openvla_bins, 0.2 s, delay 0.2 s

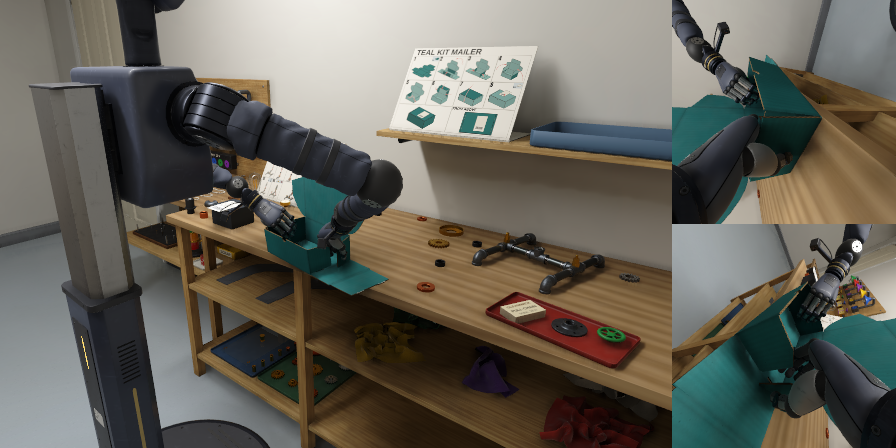R 4 89 1430, 30 70 65, -73 -27 63, 30, tips 15 24 124, 21 69 125, 4 69 125, -13 70 121, -28 72 109. L -171 36 1606, 51 61 61, -60 -26 76, 4, tips 17 -49 123, 21 -68 125, 4 -68 124, -13 -67 121, -28 -68 109. Base. Camera 1381, -1 -94 -33

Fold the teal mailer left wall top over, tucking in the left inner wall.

122 128 125 121 129 138 79 128 128 128 128 128 128 128 128 128 128 128 128 128 128 128 128 128 128 128 128 128 0 128 128 128 128 128 128 128 128 128 128 128 128 128 128 128 128 128 128
